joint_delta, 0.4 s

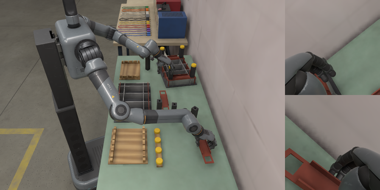R joints 5 49 -1 69 45 -44 7, 535 -618 59, 0 0 -100, 95 -32 0, 42, tips 17 16 124, 26 74 125, 6 75 124, -15 75 121. L joints 54 29 -69 95 30 -65 57, 591 -63 179, 0 0 -100, -91 41 0, 68, tips 17 -4 124, 27 -89 125, 6 -89 124, -16 -89 121. Torso joints 786. Base. Camera -80 -1159 1044, 31 70 -64, 91 -42 -1

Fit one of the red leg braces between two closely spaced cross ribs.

R288540559754605490389485t504541486i498476493m500487497r500493498 L469390429384401550579499t500500500i500500500m500500500r500500500 B500500500
